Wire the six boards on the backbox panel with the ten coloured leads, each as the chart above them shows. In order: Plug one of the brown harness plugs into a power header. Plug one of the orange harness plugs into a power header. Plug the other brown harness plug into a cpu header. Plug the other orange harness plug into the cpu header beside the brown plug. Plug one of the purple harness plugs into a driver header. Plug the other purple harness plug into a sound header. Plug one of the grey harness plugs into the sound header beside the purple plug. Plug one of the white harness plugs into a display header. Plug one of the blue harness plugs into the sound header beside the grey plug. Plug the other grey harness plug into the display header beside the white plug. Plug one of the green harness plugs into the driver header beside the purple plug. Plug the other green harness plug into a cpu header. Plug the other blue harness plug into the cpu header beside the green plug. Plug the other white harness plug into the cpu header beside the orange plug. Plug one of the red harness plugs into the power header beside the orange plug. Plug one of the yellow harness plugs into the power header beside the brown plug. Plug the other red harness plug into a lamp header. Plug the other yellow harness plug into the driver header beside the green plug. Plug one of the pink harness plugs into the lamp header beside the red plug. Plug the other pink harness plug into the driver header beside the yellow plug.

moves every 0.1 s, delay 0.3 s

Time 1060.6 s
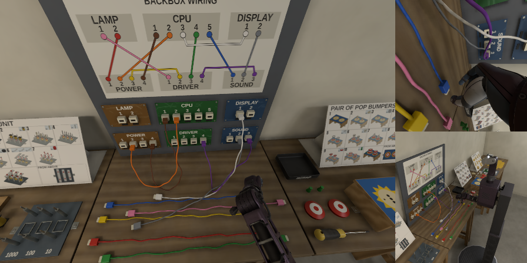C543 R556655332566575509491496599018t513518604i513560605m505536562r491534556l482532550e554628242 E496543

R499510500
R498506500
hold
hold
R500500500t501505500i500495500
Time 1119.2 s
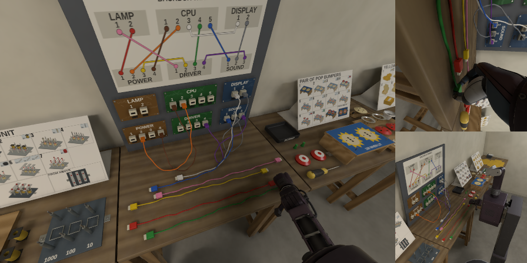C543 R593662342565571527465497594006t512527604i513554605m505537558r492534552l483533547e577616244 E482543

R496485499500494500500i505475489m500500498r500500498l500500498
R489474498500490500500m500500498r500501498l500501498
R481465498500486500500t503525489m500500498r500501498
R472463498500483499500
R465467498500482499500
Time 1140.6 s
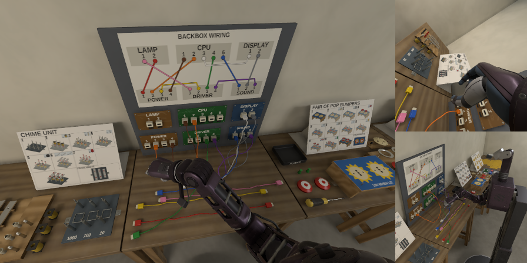C543 R461621329470588536409462516017t513518604i513560605m505536562r492534555l482533550e542624281 E482543

B515552535
B513549534
B511540528
B508527518
B503511508
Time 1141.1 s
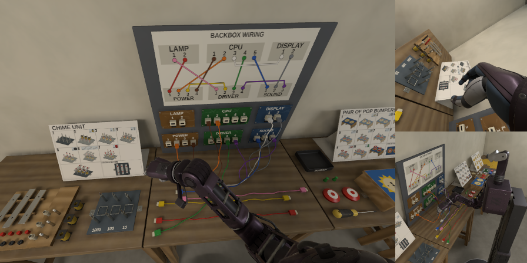C543 R460621328470589535409463516017t513518604i513560605m505536562r492534555l482533550e540624278 E482543

hold
hold
hold
hold
hold
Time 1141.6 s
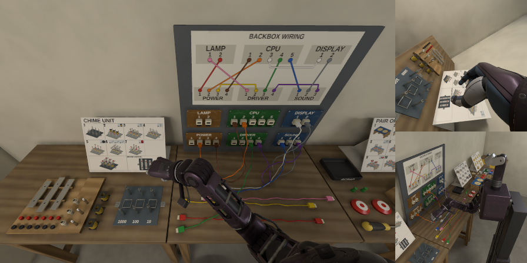C543 R461621329470589535409462517017t513518604i513560605m505536562r492534555l482533550e543624278 E482543

hold
hold
hold
R499500499 E491500
E468500
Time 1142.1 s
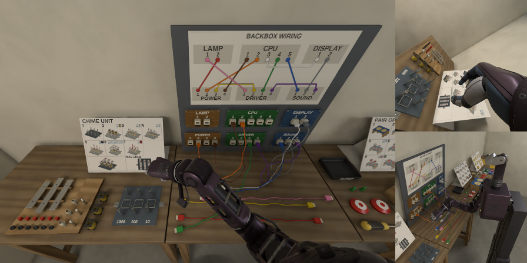C543 R461621329470589535409462517017t513518604i513560605m505536562r492534555l482533550e542624278 E482543

E440500
E421500
E423500
E446500
hold
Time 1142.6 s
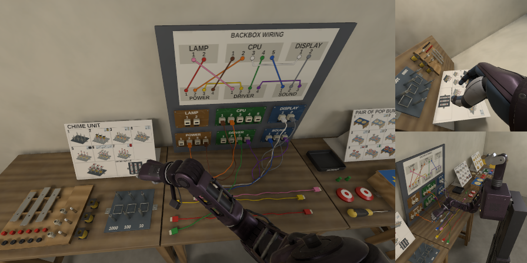C543 R447621322465589530407462502017t513518604i513560605m505536562r492534555l482533550e535624284 E474543

hold
hold
hold
hold
hold
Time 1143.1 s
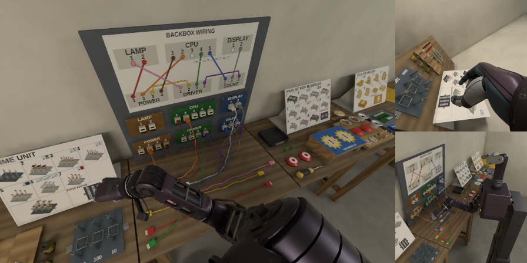C543 R427621308459589521409462481017t513518604i513560605m505536562r492534555l482533550e522624292 E460543

R502503498498502500500
R505507498495504500500
R509512497491506501500
R512516495488509502500
R514519495486511502500
R515520495485511501500
